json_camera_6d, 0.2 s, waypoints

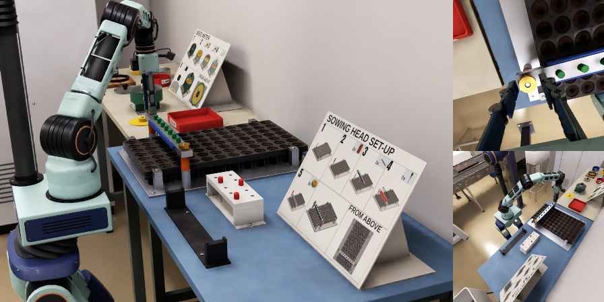R -254 -149 2292, 5 94 33, 35 30 -89, 44. Base. Camera 1656, -4 -94 -34
{"arm": {"position": [-0.254, -0.149, 2.292], "rotation": [0.937, -0.155, 0.312, 0.346, 0.298, -0.890], "gripper": 0.044}, "base": [0.000, 0.000, 0.000]}

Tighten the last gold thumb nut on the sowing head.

{"arm": {"position": [-0.254, -0.149, 2.292], "rotation": [0.678, -0.275, 0.682, 0.733, 0.191, -0.652], "gripper": 0.044}, "base": [0.000, 0.000, 0.000]}
